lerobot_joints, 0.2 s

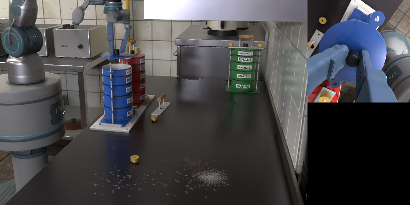R joints 19 11 109 -1 62 -118, 459 -154 271, -3 -1 -100, -99 -17 3, 19. Torso joints 19. Base. Camera 770 -1426 505, -12 94 -32, 99 13 0
{"j1.pos": 19.2, "j2.pos": 10.7, "j3.pos": 108.9, "j4.pos": -1.0, "j5.pos": 61.5, "j6.pos": -118.4, "grip.pos": 21, "t1.pos": 18.6, "forward.pos": 0.0, "left.pos": 0.0, "turn_left.pos": 0.0}

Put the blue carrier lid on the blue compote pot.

{"j1.pos": 19.1, "j2.pos": 11.0, "j3.pos": 110.0, "j4.pos": -1.0, "j5.pos": 60.2, "j6.pos": -118.3, "grip.pos": 0, "t1.pos": 18.6, "forward.pos": 0.0, "left.pos": 0.2, "turn_left.pos": 0.0}
